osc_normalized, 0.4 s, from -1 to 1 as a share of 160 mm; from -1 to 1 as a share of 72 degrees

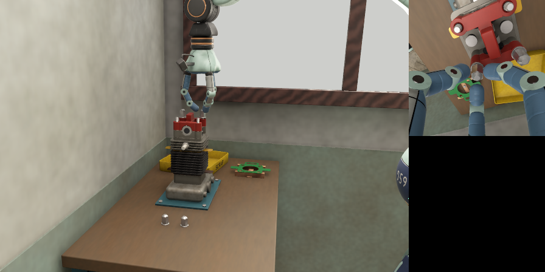R 551 -192 243, -1 0 -100, 47 -88 0, 19, tips 0 -17 146, 15 8 146, -15 9 146. Base. Camera 520 792 411, 2 -97 -25, -100 -3 1

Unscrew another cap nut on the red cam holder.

[0.001, -0.001, -0.012, -0.011, -0.001, -0.677, 0.74, 0.000, 0.000, 0.000, 0.000, 0.000, 0.000, 0.000, 0.000, 0.000, 0.000, 0.000, 0.000]
